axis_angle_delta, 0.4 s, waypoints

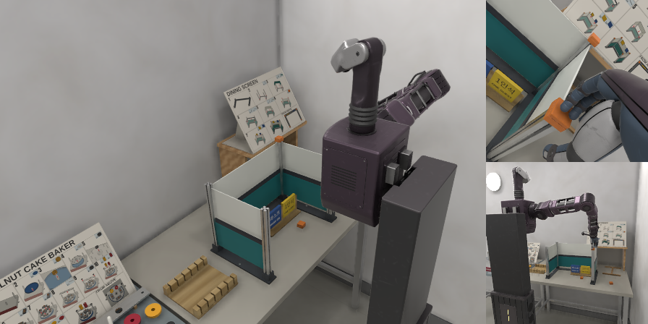R 354 -462 343, 4 0 -100, 100 0 4, 39, tips 13 14 104, 18 65 105, 3 64 104, -11 65 102, -23 67 92. Base. Camera -352 848 1157, 60 -63 -50, -75 -66 -7

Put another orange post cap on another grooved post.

position: 0.0 0.2 0.5; rotation: 0.00 1.00 0.00 2.2; gripper: 4.2; thumb: 0.0 -0.1 0.0; index: 0.0 0.1 0.1; middle: 0.0 0.4 0.2; ring: 0.0 0.1 0.0; little: 0.0 0.1 0.0
base: 0.0 0.0 0.0
